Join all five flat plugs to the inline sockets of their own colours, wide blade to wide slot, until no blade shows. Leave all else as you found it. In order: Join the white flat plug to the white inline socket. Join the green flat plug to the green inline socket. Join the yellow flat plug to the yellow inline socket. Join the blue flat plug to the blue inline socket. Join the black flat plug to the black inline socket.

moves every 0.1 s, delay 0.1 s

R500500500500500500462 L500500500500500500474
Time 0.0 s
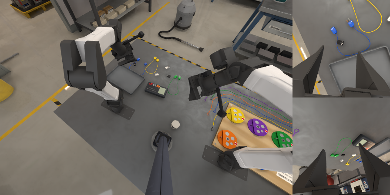C562 R564632322470593519410478462075 L483632396520591536531529409075

R499500501500501501500 L502500496500505501500
R496500503500502502460 L504501490499514503460
R494499506500504504460 L508497484500526507460
R492499509500505505474 L512490481502539510460
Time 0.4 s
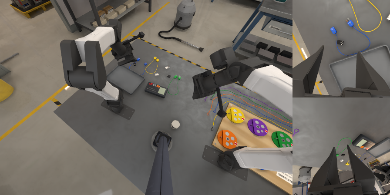C562 R564632322469593519410478463016 L483632396520591536526530408075

R491499512500506506500 L514483480505548513500
R490499514500507506500 L516478482508555514467
R490499514500508507500 L517477484511559515500
R490499514500508507500 L518480488513560516500
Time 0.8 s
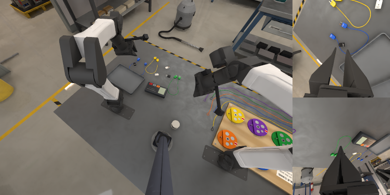C562 R562632324467592519409475467000 L487626394523591533486537408023

R490499514500508507500 L518487490514561516500
R490498514500508507500 L517496490515561516500
R490498514500508507500 L516503490515561516500
R490498514500508507500 L516506489515561516500
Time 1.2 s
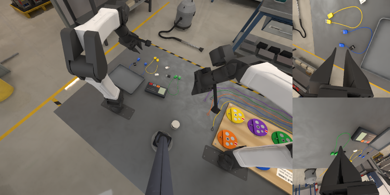C562 R561632328464591521408470474000 L493622392527591532436542436023

R490499514500507507500 L517507490515560515500
R490499514500507507500 L517507491516560514500
R490499515500507507500 L518508492516560514500
R490498515500507507500 L518508494517561513500
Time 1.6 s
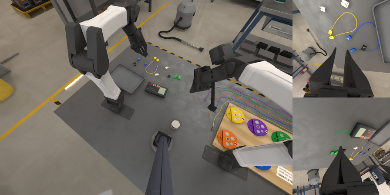C562 R559633331461589523408465480000 L499624389531591528408536486023

R490498515500508507500 L519507496519561512500
R490498514500508507500 L520507498520561511500
R490498514499508507500 L523509500522561510500
R491498515499507507500 L526512504524561509500
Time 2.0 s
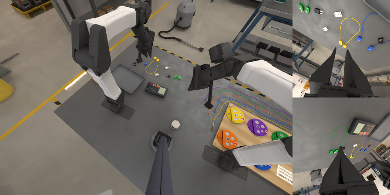C562 R557633334459588525409461486000 L505626387535591523412523542023

R491498515499507507500 L527520505525560507500
R491498515500507507500 L527529504525560507500
R490498514499507508500 L526536500522557507500
R490498514499507508500 L524540496519553506500
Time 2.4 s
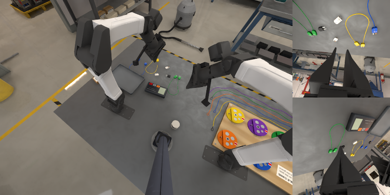C562 R555633337456586526410456492000 L512633385539590519447505585023

R491498514499506507500 L520540494514544505500
R492498512500505506500 L516537493508533505500
R494498510500504505500 L513528496503521503500
R495499508 L510519500501512502500
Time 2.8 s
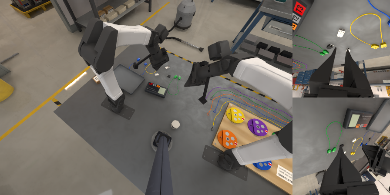C562 R553633340453584527412452497000 L516645381538592511485494599023

L507511502
hold
hold
hold
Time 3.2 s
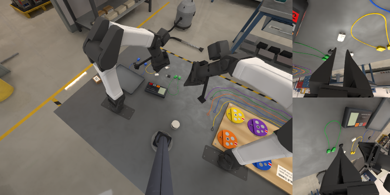C562 R553633341452583528413451499000 L518649381537592509492494599023

L502502500500502500500
L503509500499503502500
L503516500497504504500
L504520500496505505500
L504519501497504505500
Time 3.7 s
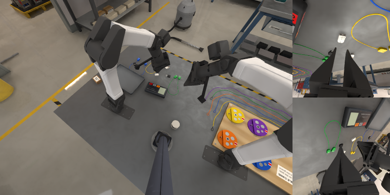C562 R553633341452583528413451499000 L518651381536593507493495600023

L503517500497504504500
L502515500497503503500
L502512501498502502500
L502508501
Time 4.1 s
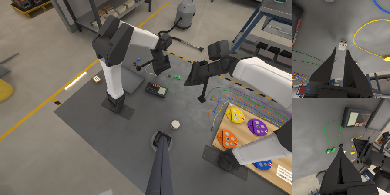C562 R553633341452583528413451499000 L519657380531595502496499600023

L502504502500501501500
L503502502
hold
L501501502500501500477
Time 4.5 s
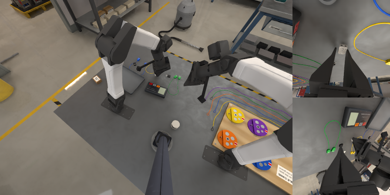C562 R553633341452583528413451499000 L519659380530595501497500600023

hold
hold
L501500500
L501500500
hold
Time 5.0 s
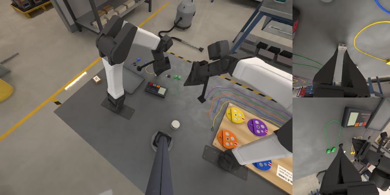C562 R553633341452583528413451499000 L519659381530595501497500600015

hold
R496497505500502504500 L500498499500500500500
R493497508500504506500 L500495498500499499500
R490497512499506508500 L507489498502497496500
R488498516498508510500 L514484497504497493500
R487499519497510511500 L515490490503498493500
R487499521497511512500 L513500484501500495500
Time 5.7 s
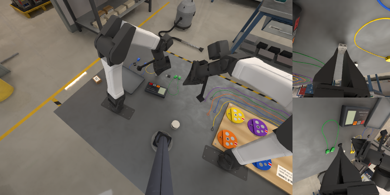C562 R551633343450582529415447503000 L520656380532595502496499600015

R489499521497510511500 L509510484498500498500
R491500519497509510500 L506515487497500500500
R493500515 L505513493497499500500
R495499510499504506500 L504511497497499500500
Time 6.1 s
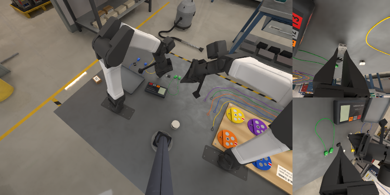C562 R549634348446579530421441513000 L523657376534594502497499600015

hold
R497498505 L503506499498499499513
hold
hold
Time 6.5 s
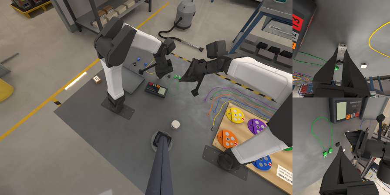C562 R548634350444577531423438516000 L523659376533594502497499600025

hold
R498498502
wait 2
L500502493496499500500
L499497494496498500500
L506488502499495496500
L515480513502490490500
L526474530506483482500
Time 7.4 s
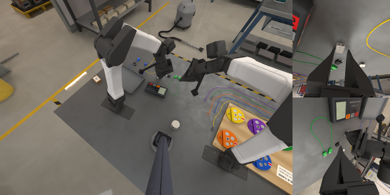C562 R548634350444577531423438516000 L523659376533594502496499600028

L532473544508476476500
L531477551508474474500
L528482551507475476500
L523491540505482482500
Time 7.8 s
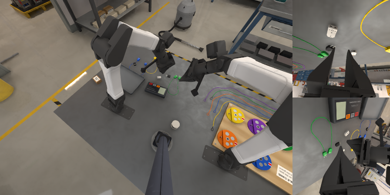C562 R548634350444577531423438516000 L528653385545588514478496597028

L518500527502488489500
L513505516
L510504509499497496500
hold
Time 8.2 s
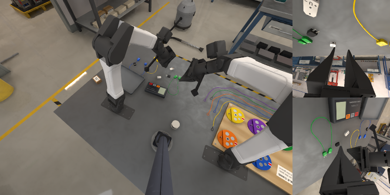C562 R548634350444577531423438516000 L532652394553581524463496593028

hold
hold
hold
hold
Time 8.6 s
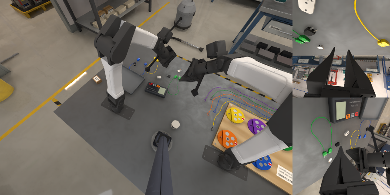C562 R548634350444577531423438516000 L533652395553581525462497592028

R499498499500500501500 L503500501499494500500
R500498497 L506500500499488501500
R502497494499499500500 L517498495499483501500
R504496492 L529496490499480501500
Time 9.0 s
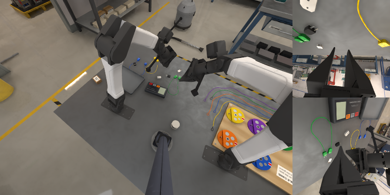C562 R548634350444577531423438516000 L534652395552581526459498591028

R506495491 L542494483500482500500
R507495490 L548495481500485499500
R506495490 L541501483500489500500
R505495490500498501500 L530507488499493501500
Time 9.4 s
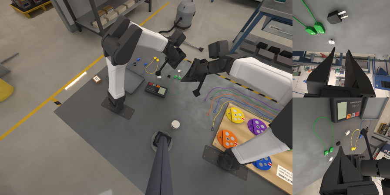C562 R550633349445577532423438516000 L548650389550581532449498586028

L516510495
R502496493 L506509500499496502500
hold
hold
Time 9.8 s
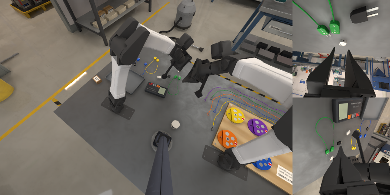C562 R551632347444577532423438516000 L554653387548581533446498584028

hold
hold
L503507505501500502500
L506512509501501503500
L506516510501501504500
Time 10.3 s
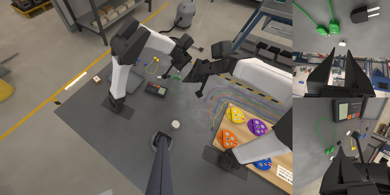C562 R551632347444577531423438515000 L554653387548582533445498584028

L504515508
L502512505501501503500
L501508504
hold
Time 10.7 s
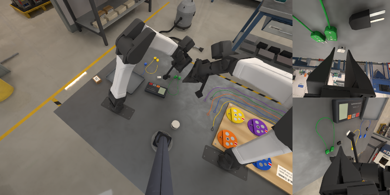C562 R551632347444577531423438515000 L555658389545584532446497584028

hold
hold
L501500503501500500472
hold
hold
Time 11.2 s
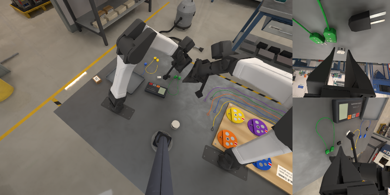C562 R551632347444577531423438515000 L555659389545584532446497584018

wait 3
R499494496499500503500 L497499499500501502500
R499490497499502505500 L493497495498503503500
R498485503500506507500 L487490490497507504500
R495484512501510509500 L479483485496512505500
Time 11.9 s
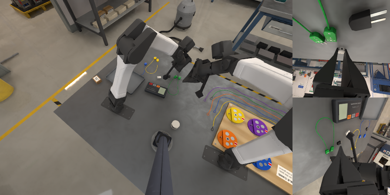C562 R552631347444576532424437515000 L555658389544584532446497584015

R484490526501511510500 L469474482497519504500
R473499538501511511500 L458472480497524503500
R464510546500510511500 L446478476497528503500
R458517550499509510500 L439485474497531502500
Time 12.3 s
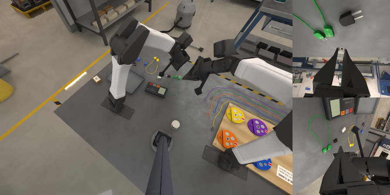C562 R549629351441573536429432522000 L549652387546585526456497590015

R455521550499508509500 L436494473498533499500
R455524550499507507500 L437499475499532496500
R457526546499505506500 L440506479501529493500
R461528541 L446512483502525492500
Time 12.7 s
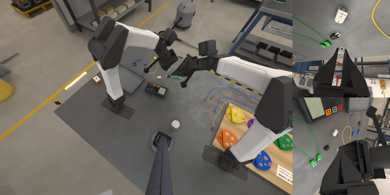C562 R536636363438569536436428528000 L529648381550586514478497597015

R469527532499502503500 L455520484501518493500
R478524523 L466523486500512495500
R486517516 L481519490500508496500
R492510510500501500500 L494510495
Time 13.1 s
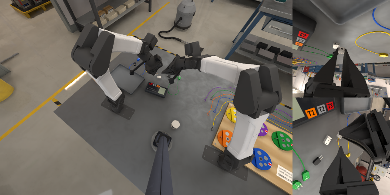C562 R526645373436568536439426530000 L512654376554584504493499600015

L502503499
L505499501502503497500
hold
hold
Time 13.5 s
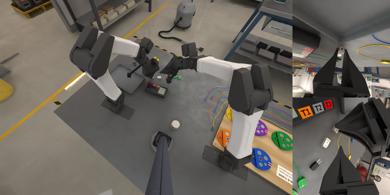C562 R524647375435567536439426530000 L509657374556583502496500600015

R502514502498500499500
R503527502496500498500
R504534502495499498500
R502533500496499498500
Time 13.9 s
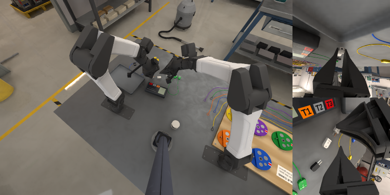C562 R524648375436568535439427530000 L510657374556583502497500600015

R499524500497498498500
R497517500
R496510501
R499509500499499499500
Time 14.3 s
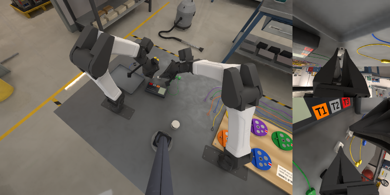C562 R524658375437571531437430534000 L510657374556583502497500600015

R503513497498500497500
R509521492495501493500 L503499502
R515529487492502489500 L505501503501500499500
R521537482490503485500 L507503504501498500500
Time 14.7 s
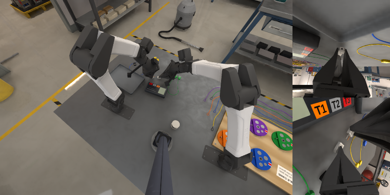C562 R523659375437571531437430534000 L510657374556583502497500600015

R525542478488503482500 L508504503501498501500
R528546475487503480500 L508504503501498501500
R528546475
R528545475487503480500
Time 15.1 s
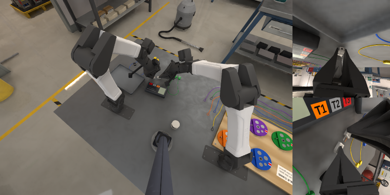C562 R524660375437572530437431535000 L511658374555583502497500600015

L502500504
hold
hold
L503501502500499500500
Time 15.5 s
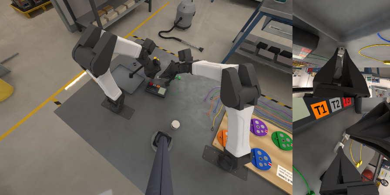C562 R524661375438572531437431535000 L512658374555583502496500600015

L504502501
L505502501500500499500
L504501503
L506499504501500497500
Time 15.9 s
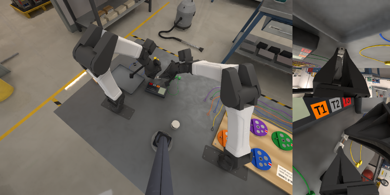C562 R524661375438572531437431535000 L513659374555583502496500600015

L509498505502500496500
L512497507503501495500
L514495509504501494500
L516494512505501493500
L517493514506501492500
L518492514
L517492514507501492500
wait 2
L514494511505501494500
L512495508503501495500
L514494510504501494500
L517493513505501492500
L519491515506501491500
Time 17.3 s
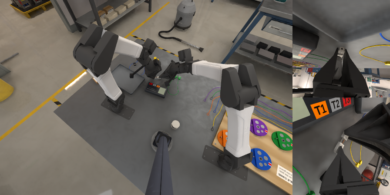C562 R524661375438572531437431535000 L513659374555583502496500600015

L520491516507501491500
L521490516
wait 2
L515494513506502493500
L509496509505502495500
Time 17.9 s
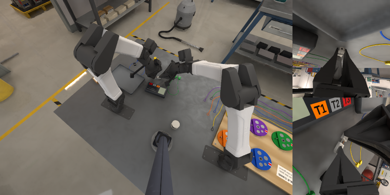C562 R524661375438572531437431535000 L514658375555583502496500600015

L511495511507502494500
L514493514508503493500
L517491516509503492500
L518490517509503492500
L518490518
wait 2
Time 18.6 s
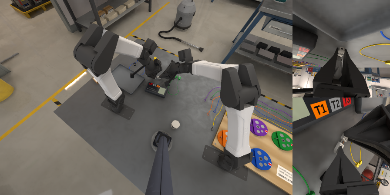C562 R524661375438572531437431535000 L514658375556583502497499600015

R536554467483502474500 L517491512506503492500
R543563459480503470500 L518491507504503491500
R544567454478502468500 L526486509504504487500
R544567452478502468500 L536481511506506483500
R541563452478501469500 L545475514507508478500
R539559453478501471500 L553469517509509474500
R537558453478501472500 L557466518509510472500
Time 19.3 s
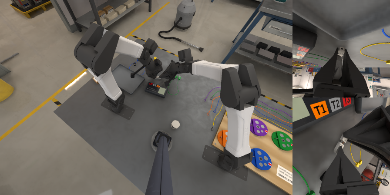C562 R525663374439574530436432537000 L515658375556583502497499600015

R536557454479500473500 L560463518510511470500
R535557454 L562461519510511469500
R535556454479500474500 L562459519511512467500
L560458519
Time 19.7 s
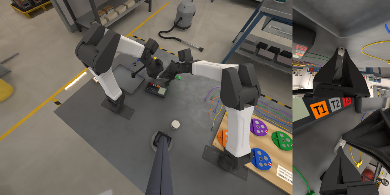C562 R524663374439574529436432537000 L517658375557582501498499600015

R535555455 L557460519511511469500
R534551461482501475500 L543472515508508477500
R532545469484502477500 L525486510504504486500
R528536477488502481500 L505497503501500497500
R523529484490502485500 L488507496498497506500
R522532484491502485500 L485508495498497508500
R522533483 L487507495
L494504498499498503500
L501501500500500500500
L503500501500500499500
hold
L502500501
hold
R522534482490502485500 L502500501500500499511
R515524487492502488500 L501500501
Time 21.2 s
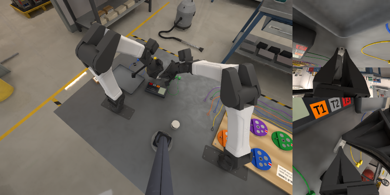C562 R524661375438572531437431536000 L516659375556583501497500600015

R508513493494501493500 L500500500500500500500
R503504496496501496500
R500496499497500499500 L500499499
R500490499498500499500 L500494499
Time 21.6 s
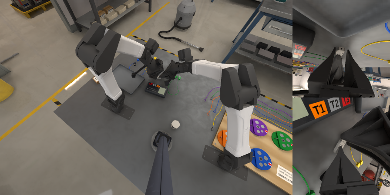C562 R524660375438572530437431536000 L516659375556583502497500600026

R501484498 L499488499500501500500
R505479496499499500500 L496480499
R508475493 L493476497499501500500
R508478494 L492481495
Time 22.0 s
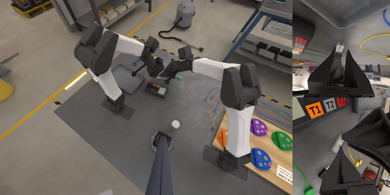C562 R524656375438572530437431537000 L516655376557582503497498600026

hold
hold
hold
R505498498502499497510 L490497493496492505500
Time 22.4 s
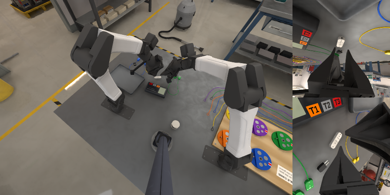C562 R526652375438573529437432537000 L514651375556583502497499600026

R511498498504500494521 L485494491494482509497
R524497490505502489500 L489484494495469510500
R537497480505504485500 L499476499498458509500
R548494470504505481500 L520474503501454505500
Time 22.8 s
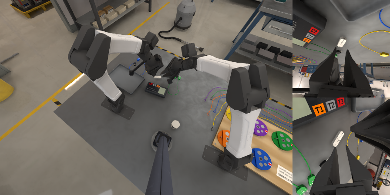C562 R529651373441575531435433536021 L513649373551586506485502599023

R555491463503505479500 L540478505503453501500
R559489458503504478500 L556490507504457497500
R561488454502504478500 L566502510504462494500
R561489451500503477500 L568513512504468494500
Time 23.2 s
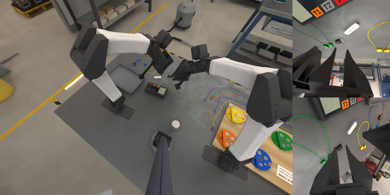C562 R543647362456582537426443537021 L524643372543587524453499588023

R559488450500502478500 L566520514503474495500
R554487454499502480500 L554522513502482497500
R547487459499502483500 L540522511501488499500
R536489469499502487500 L524517509
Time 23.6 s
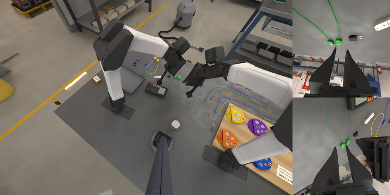C562 R559642349472587540419456539021 L543650374539586533436499577023

R524493479500502491500 L514512507500495500500
R514497487
hold
R505500496
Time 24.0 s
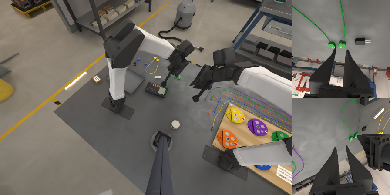C562 R566639343480589541417463540021 L547654375537586534433499574023

hold
L502500502
L502504504501499501500
L503508505501499502500
L502512507500499503500
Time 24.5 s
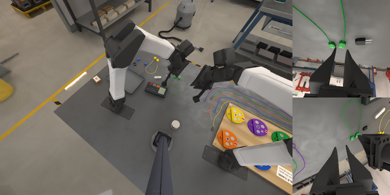C562 R566639343481589541416463541021 L547654376537587534433499574023

L501512507500499503500
L501511506500499503500
L501508505
hold
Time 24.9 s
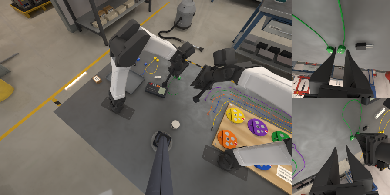C562 R566639343481589541416463541021 L547658377534588533432498574023

hold
hold
hold
L501500503501500500477
hold
